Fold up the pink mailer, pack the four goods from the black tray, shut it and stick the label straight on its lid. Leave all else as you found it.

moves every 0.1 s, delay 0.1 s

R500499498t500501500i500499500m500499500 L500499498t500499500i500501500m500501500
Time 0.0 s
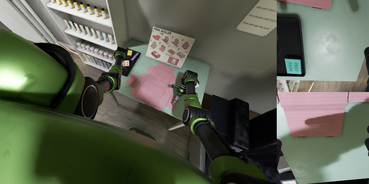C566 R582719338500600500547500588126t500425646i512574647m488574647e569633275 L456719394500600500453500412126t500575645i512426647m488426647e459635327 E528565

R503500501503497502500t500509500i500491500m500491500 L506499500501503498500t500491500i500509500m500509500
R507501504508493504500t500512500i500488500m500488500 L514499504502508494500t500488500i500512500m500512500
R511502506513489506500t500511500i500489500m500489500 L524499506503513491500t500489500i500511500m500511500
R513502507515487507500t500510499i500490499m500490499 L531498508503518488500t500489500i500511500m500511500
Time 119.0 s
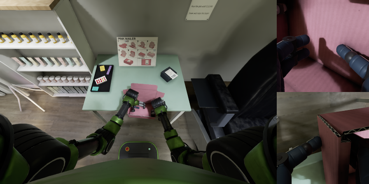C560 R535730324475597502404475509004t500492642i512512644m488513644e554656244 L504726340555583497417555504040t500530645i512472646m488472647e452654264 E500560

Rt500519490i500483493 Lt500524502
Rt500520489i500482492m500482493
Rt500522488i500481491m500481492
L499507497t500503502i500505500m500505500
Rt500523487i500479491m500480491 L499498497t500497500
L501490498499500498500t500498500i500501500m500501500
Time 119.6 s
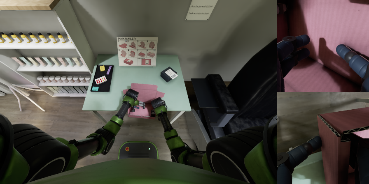C560 R535730324475597502404475509003t500492642i512512645m488512645e554656244 L504726340555584497417555504039t500529646i512473646m488473647e452654264 E500560

L505485498499500497500t500493498i500504499m500504499
L511483500500500495500t500485495i500509497m500510497
L521485500500499493500t500480493i500515496m500515496
L531484502500499489500t500503501i500499501m500498501
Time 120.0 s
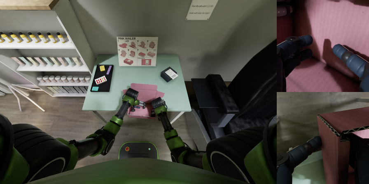C560 R535730324475597501404475509003t500492642i512512645m488512645e554656242 L506722339558582497418558504020t500518643i512481645m488481645e452654262 E500560

Ri500479489m500479490 L541482504500499487500
L546480505499499485500
L546480504499499486500t500505502i500496501
L542482503499499486500
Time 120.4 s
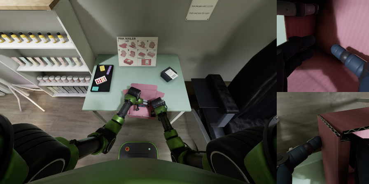C560 R535730324475597501404475509003t500492642i512512645m488512645e554656243 L517717340567574497426567503027t500523645i512479646m488478646e454653265 E500560

L534488502500499488500
L525495501500499490500
L515503501500499493500
L507510500500499495500
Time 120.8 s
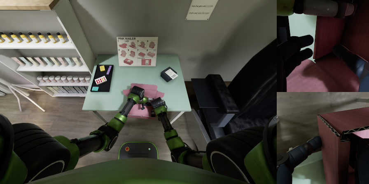C560 R535730324475597501404475509003t500492642i512512645m488512645e554656243 L529713342577564498436577501030t500524646i512477646m488477647e456652268 E500560

L502515499
L499517499
L497518499
L496516499
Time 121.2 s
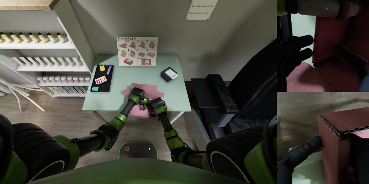C560 R535730324475597501404475509003t500492642i512512645m488512645e554656243 L531717342579561498439579501030t500524646i512477646m488476647e457652268 E500560

L496513499m500502500
Li500505500m500506500
Rt500522488i500479489 Li500509499m500509499
Li500511499m500512499
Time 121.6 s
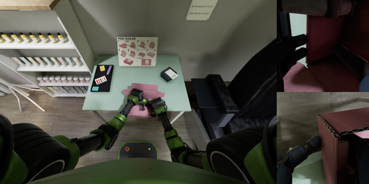C560 R535730324475597502404475509003t500492642i512512645m488512645e555656244 L530719343580560498440580502038t500524646i512469647m488469648e457652269 E500560

Li500513498m500514498
Li500515498m500516498
R499499499t500514493i500487494m500487494 Li500517498m500517497
R496499499500500499500t500502499i500498499m500498499 Li500518497m500519496
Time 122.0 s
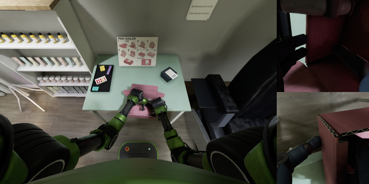C560 R535730325475597502404475509003t500492642i512512645m488512645e555656244 L530719343580560498440580502038t500524646i512469647m488469648e457652269 E500560

R494498499500499497500t500499500i500501500m500501500 Li500518497m500519496
R493498499500499496500t500498500i500503500m500503500 Li500519496m500520496
R494498499500500495500t500498500i500503500m500503500 Li500519496m500520496
R494498500499500496500m500503500 Li500519496m500520495
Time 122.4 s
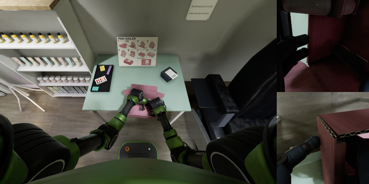C560 R534729324478598502403478509009t500488643i512514645m488514645e554656245 L530718343580559498441580502035t500524646i512472647m488472647e456652270 E500560

R496498501499500497500t500500499m500501500 Li500519496m500520495
Li500519496m500520495
R499499501500500499500t500502499 Li500520496m500521495
Li500520495
